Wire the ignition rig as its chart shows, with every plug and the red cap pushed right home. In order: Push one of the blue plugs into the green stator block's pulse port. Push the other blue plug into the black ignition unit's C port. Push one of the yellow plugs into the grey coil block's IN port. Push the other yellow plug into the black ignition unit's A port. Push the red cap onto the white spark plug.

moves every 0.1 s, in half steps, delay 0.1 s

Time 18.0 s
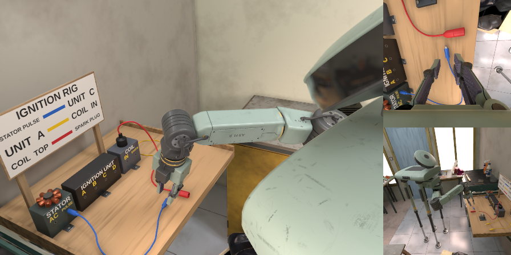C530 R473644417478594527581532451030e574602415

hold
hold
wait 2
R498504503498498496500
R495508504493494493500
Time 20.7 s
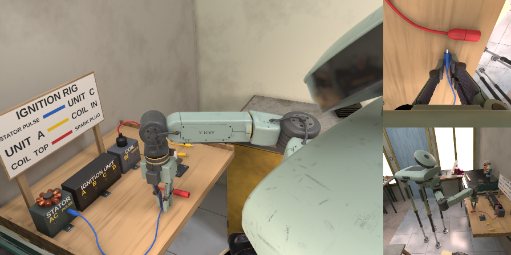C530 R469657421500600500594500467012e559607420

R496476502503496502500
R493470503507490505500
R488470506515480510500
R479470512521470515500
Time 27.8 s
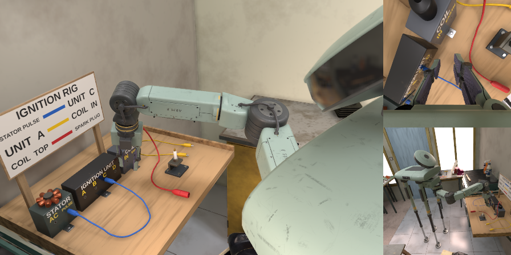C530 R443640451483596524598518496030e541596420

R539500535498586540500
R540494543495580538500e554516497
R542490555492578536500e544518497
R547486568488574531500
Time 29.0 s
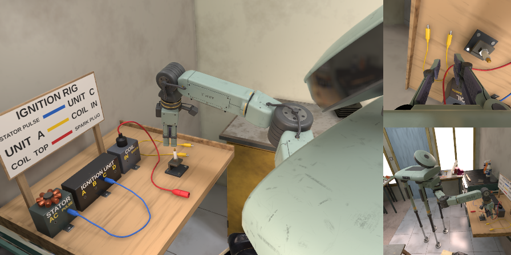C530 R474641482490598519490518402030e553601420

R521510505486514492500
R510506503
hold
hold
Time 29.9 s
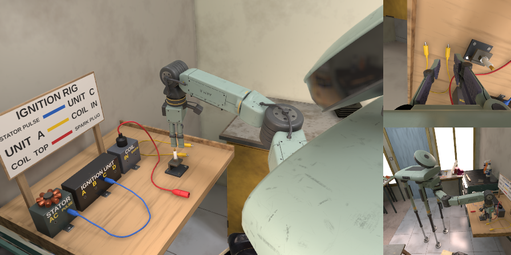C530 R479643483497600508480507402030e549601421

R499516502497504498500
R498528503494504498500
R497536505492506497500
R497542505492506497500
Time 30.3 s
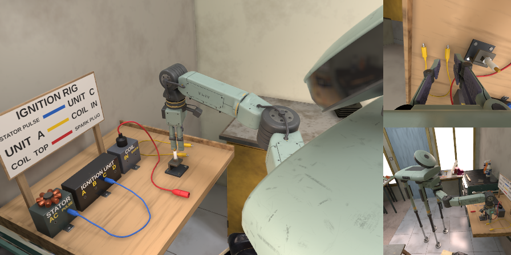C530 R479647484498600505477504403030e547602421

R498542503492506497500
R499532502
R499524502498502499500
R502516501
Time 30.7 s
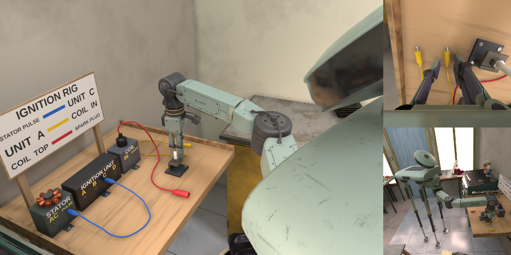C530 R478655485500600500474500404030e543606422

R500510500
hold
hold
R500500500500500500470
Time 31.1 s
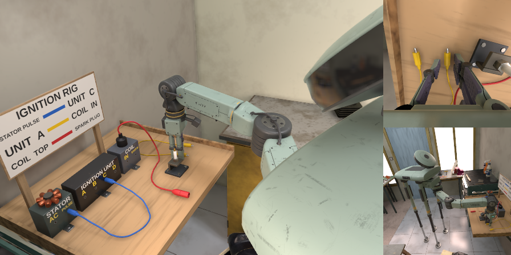C530 R479657485500600500473500404030e543608422

hold
hold
hold
hold
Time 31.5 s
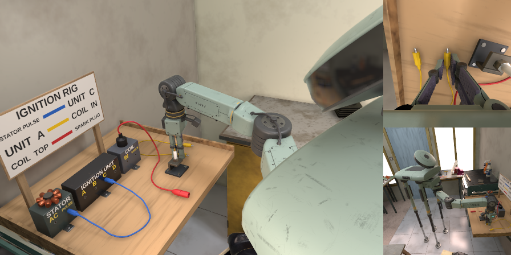C530 R479657485500600500473500404013e543608422

hold
hold
hold
hold
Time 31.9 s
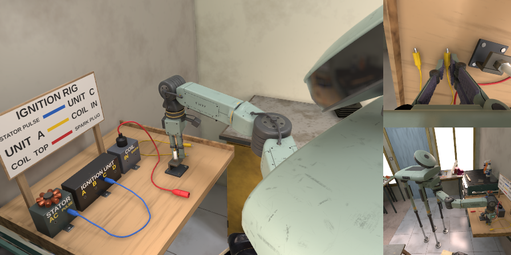C530 R479657485500600500473500404012e543608422

hold
R500492500
R500484500
R500470497503498502500
R497460493508494503500
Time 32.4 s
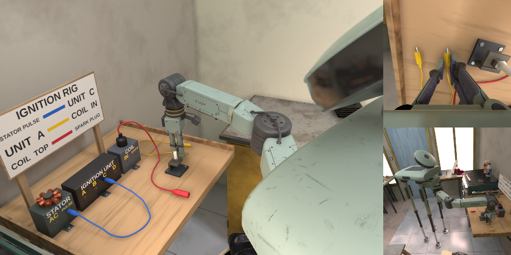C530 R479655485500600500473500404012e543607422

R495444489515488506500
R492436484523482509500
R491428479531476512500
R490428473535472510500e569480483
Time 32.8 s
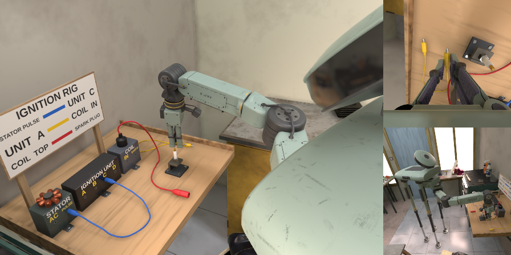C530 R477643482494599514483513402012e550601421

R484434464536470508500e562482482
R477444457533470506500
R471460445525470503500
R464478433514470500500
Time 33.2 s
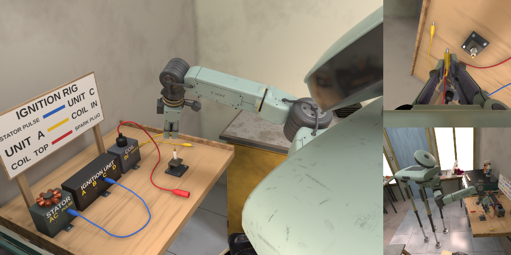C530 R473629473483592536503537407012e563596417

R458494428508468496500
R457504430506464492500
R461510445509454487500
R470512466514446483500
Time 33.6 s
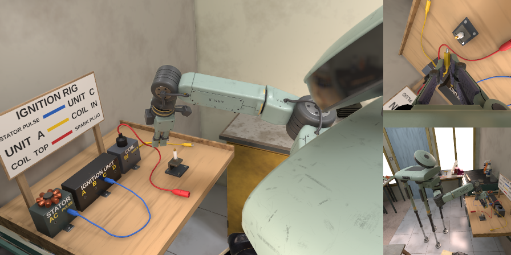C530 R464628458477590538528544415012e564595416

R477514484518438478500
R482518494519432474500
R485520504520430472500
R487522505521428471500
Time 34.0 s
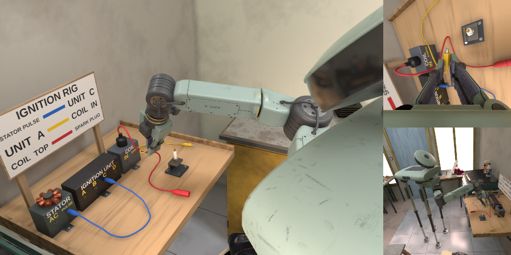C530 R460632455475589539570544444012e563595417

R488524504521428471500
R486526502521428471500
R488528504520428468500
R490526503516430467500
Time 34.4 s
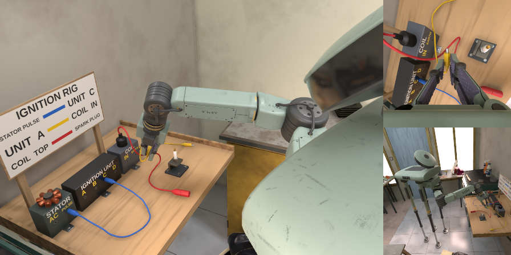C530 R457637456474589538595530496012e561596418

R492526501512430467500
R490526500507428466500
R492528501504426466500
R492528501502428470500
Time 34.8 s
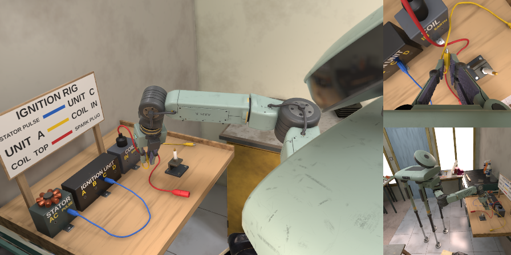C530 R455643457478592532588505547012e557597419

R494524501503434472500
R496520499501444478500
R496516499499458484500
R497510500500474490500
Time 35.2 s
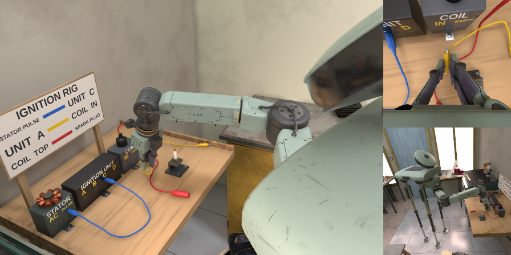C530 R454648457482596524558491581012e552599420

R499504502501488496500
hold
hold
R500500500500500500500
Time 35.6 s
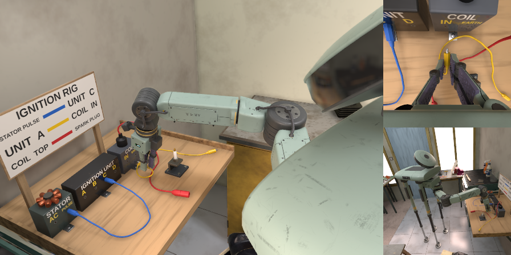C530 R453649457483596522550489586012e550599420

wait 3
R497500500497500498500
R493500503493500495500
R485500507488500489500
R479500512483500486500
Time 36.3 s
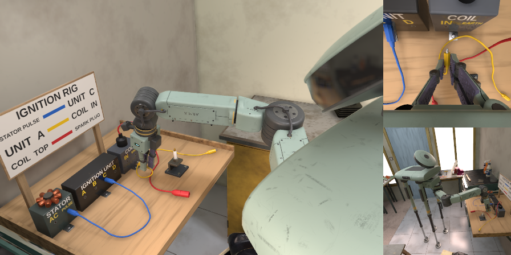C530 R453649457485597520550490586012e548599421

R475500514479500485500
R475500514479500485500
R474500513483500486500
R476500513490500490500
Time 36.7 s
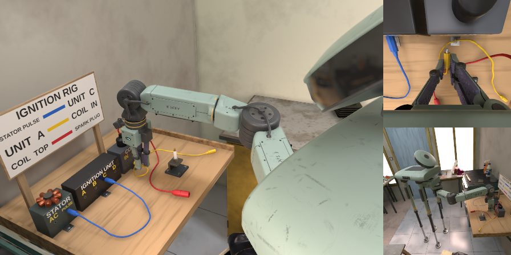C530 R448649460495600505549498587012e533600421

R480500510
R483500510498500499500
R483500510
R480500510
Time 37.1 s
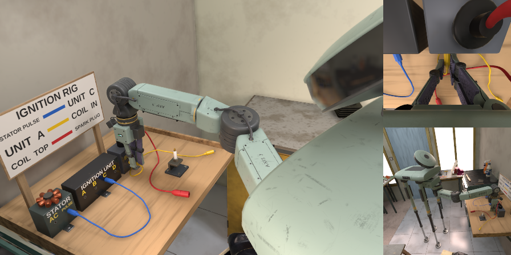C530 R443649462500600499549500587012e521600419

R480498510
R479500512503500502500
R480500511
R481500509
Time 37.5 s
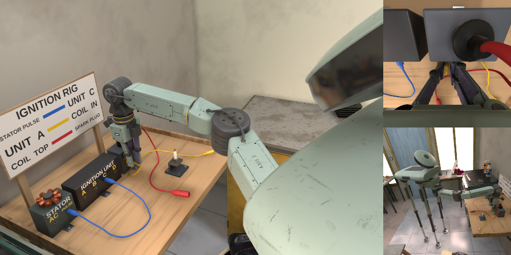C530 R441649464502600498549501587012e516601418

hold
R484500508
R492500504
R500500500
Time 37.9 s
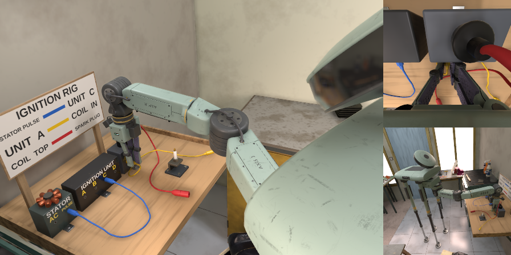C530 R441649464503600498549500587012e515601418

R501498498
hold
R500498497
hold
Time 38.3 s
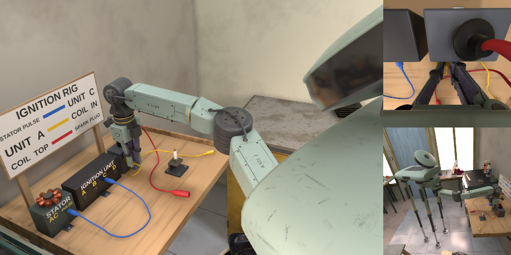C530 R441649464501600500549500587012e518600419

hold
R497498500
R494498501
hold
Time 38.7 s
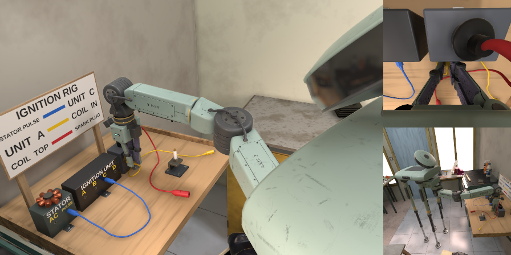C530 R441649464501600500549500587012e518600419

R496498502500500503514
hold
hold
hold
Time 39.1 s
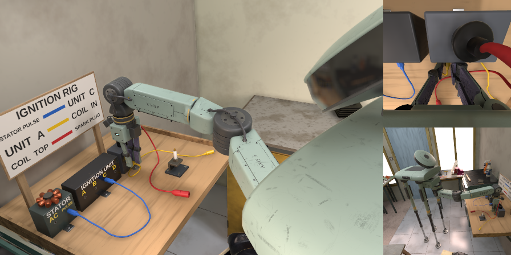C530 R441649464500600500549500587019e518600419

hold
hold
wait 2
R501492498500500500504
R505482496
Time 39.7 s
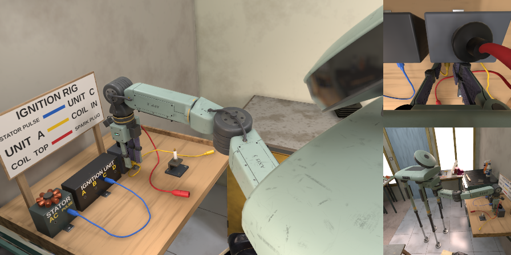C530 R441649464500600500549500587026e518600419

R514466498504498501500
R522454501509498504500
R535442506517498510500
R549436508524496515500
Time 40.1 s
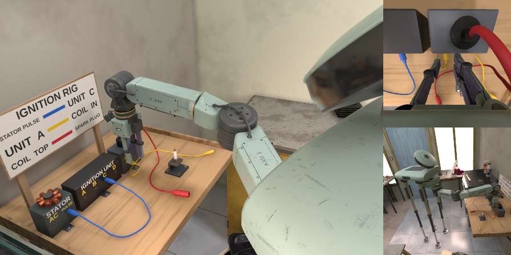C530 R443642463498600503549498587030e522597419

R558438512532494518500
R564442514536494518500
R570452515536492516500e618486486
R577466520532488510500e612496481
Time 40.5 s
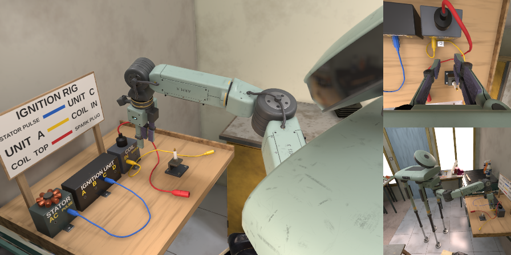C530 R455629466486596526546484587030e546589418

R586488527524482500500
R596508531519476491500
R602528533513470482500
R604544533509466474500
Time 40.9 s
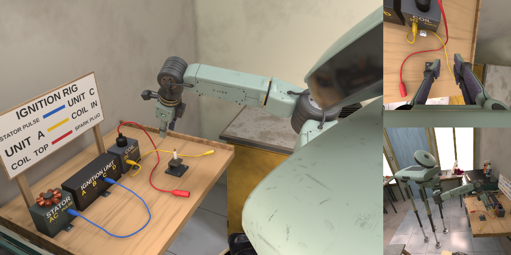C530 R473625471480589542535467587030e568589413

R600552529502460470500
R595558526497454466500
R579554520495456469500
R567550513495458472500
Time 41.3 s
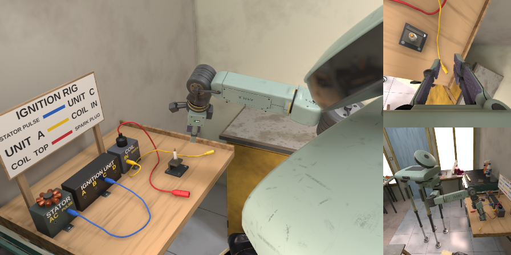C530 R495636477486591540501460592030e581594409

R546536508495468479500
R528522505495480487500
R513510502
R504502501500498497500
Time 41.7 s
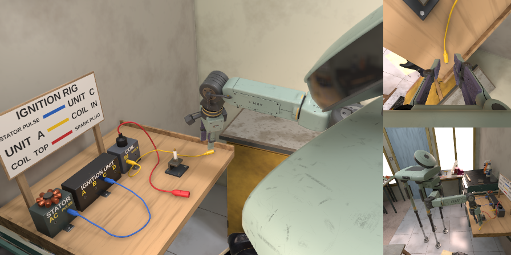C530 R506644479492594533473466590030e585597408

R500500500
R500500500500500500500
hold
hold
hold
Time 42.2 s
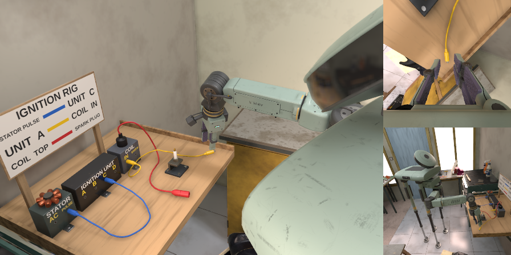C530 R506644480493594533471466590030e585597408

R496502502496498499500
R495508504492498497500
R494516508485496494500
R492522511476492493500
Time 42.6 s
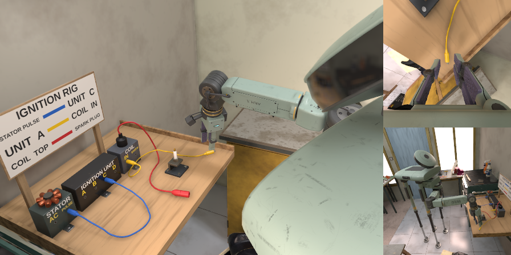C530 R506646480494595529470470591030e583597409

R490526515470490491500
R489530512470490491500
R490530510473492493500
R494528508479494495500
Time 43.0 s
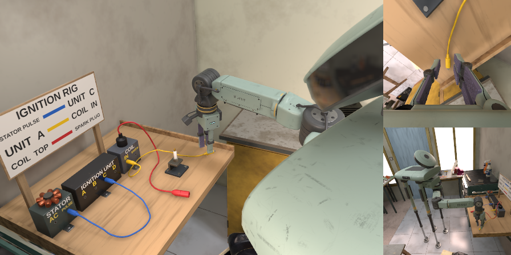C530 R504651483498600507462492592030e571600415

R497522505490498497500
R499520502
R500514500500500500500
R500508500
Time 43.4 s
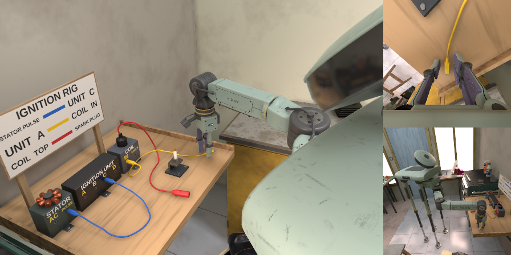C530 R503656484500600500461500592030e565603418

hold
hold
R500500500500500500470
hold
hold
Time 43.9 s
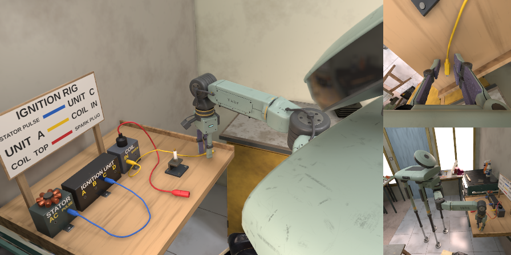C530 R503657484500600500461500592030e565604418

hold
hold
hold
hold
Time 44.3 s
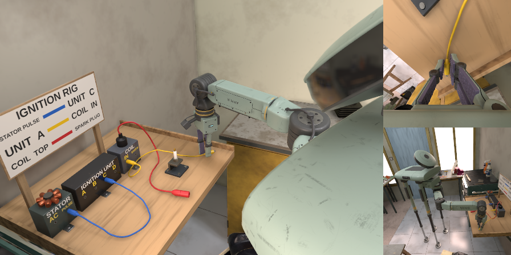C530 R503657484500600500461500592013e565604418

hold
hold
hold
R500494500
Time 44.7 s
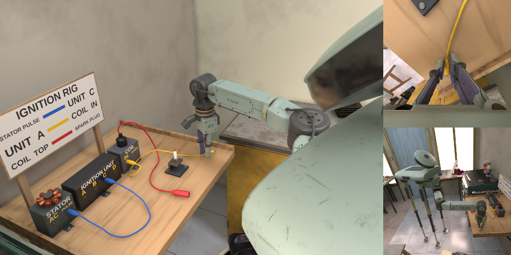C530 R503657484500600500461500592012e565604418

R500484500
R494472498503498500500
R485462497506498502500
R470452491513498506500
